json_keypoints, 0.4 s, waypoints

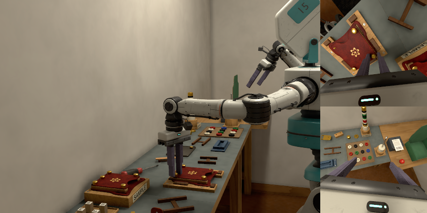R 462 -330 1132, 57 -3 -82, -6 -100 0, 128. L 390 590 886, 1 0 -100, 17 98 0, 27. Base. Camera -331 1575 1338, 61 -77 -16, -79 -62 -4
{"right": {"points": [393.8, -325.8, 1230.2, 466.4, -255.6, 1131.8, 458.0, -403.4, 1131.5]}, "left": {"points": [389.6, 590.1, 1006.5, 394.5, 613.1, 886.5, 386.2, 566.4, 886.5]}, "base": [0.0, 0.0, 0.000]}

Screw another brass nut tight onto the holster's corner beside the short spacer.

{"right": {"points": [394.0, -325.7, 1230.1, 466.6, -255.5, 1131.7, 458.2, -403.3, 1131.4]}, "left": {"points": [389.8, 590.6, 1006.4, 400.1, 599.5, 886.4, 380.5, 580.3, 886.5]}}
